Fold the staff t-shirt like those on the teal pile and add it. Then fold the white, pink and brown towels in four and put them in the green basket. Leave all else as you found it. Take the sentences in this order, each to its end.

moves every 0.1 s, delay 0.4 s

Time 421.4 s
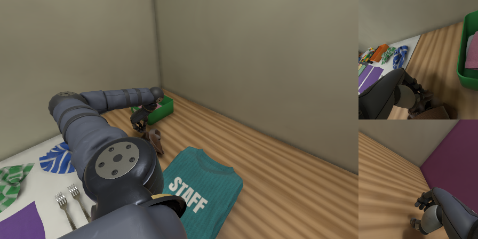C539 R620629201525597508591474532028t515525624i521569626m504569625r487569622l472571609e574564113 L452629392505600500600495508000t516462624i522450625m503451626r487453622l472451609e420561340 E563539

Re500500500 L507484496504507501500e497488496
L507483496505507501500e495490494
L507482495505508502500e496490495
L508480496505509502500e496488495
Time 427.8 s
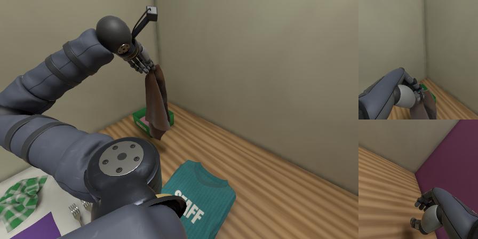C539 R620629201525597508591474532028t515525624i521569626m504569625r487569622l472571609e574565113 L475547388540581543548522415000t517462624i522450626m503453626r487453622l472451609e403553314 E563539

hold
hold
hold
hold
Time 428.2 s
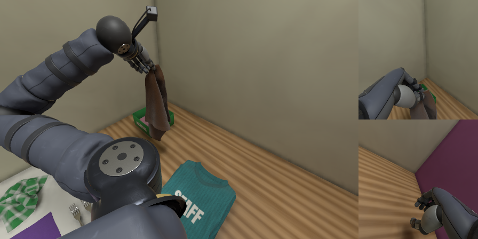C539 R620629201525597508591474532028t515525624i521569626m504569625r487569622l472571609e574565113 L475547388540581543548522415000t517462624i522450626m503453626r487453622l472451609e404553314 E563539

hold
hold
hold
hold
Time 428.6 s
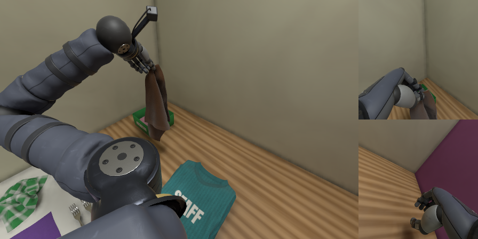C539 R620629201525597508591474532028t515525624i521569626m504569625r487569622l472571609e574565113 L475547388540581543548522415000t517462624i522450626m503453626r487453622l472451609e404553314 E563539

hold
hold
hold
hold
